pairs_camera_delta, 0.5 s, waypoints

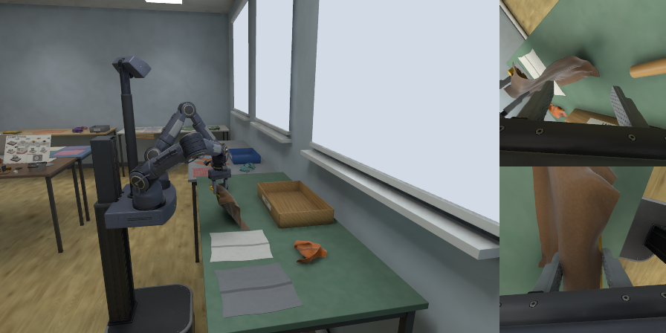R -157 130 1597, 0 97 25, -88 12 -46, 48. L -184 76 1854, 13 86 -49, 46 39 80, 73. Base. Camera 688, 0 -97 -25

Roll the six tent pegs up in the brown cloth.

R: position x=+9 y=-20 z=-18 rotation rx=+0.0 ry=-12.0 rz=-2.9 grip=-5 | L: position x=+11 y=-4 z=+0 rotation rx=-4.4 ry=-17.7 rz=+10.7 grip=+2 | base forward=+0 left=+0 turn_left=+0.0
